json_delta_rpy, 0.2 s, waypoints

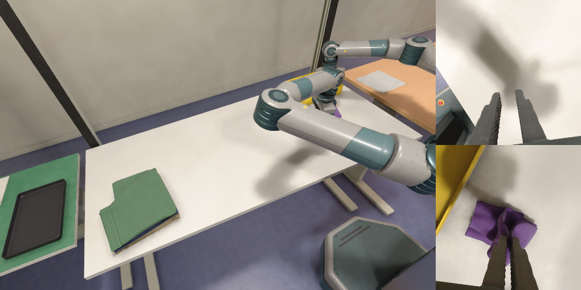R 677 -102 95, -25 -1 -97, -93 -29 25, 8. L 494 171 142, 0 0 -100, 90 -44 0, 24. Base. Camera -36 863 886, 65 -26 -71, -46 -88 -9

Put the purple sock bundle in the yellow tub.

{"right": {"position": {"x": 29.4, "y": 3.4, "z": -24.9}, "rotation": {"roll": 0.7, "pitch": 3.2, "yaw": 2.0}, "grip": 0.04}, "left": {"position": {"x": -0.3, "y": -0.6, "z": -0.1}, "rotation": {"roll": -0.3, "pitch": -0.1, "yaw": -0.3}}, "base": {"forward": 0.0, "left": -0.8, "turn_left": 0.0}}
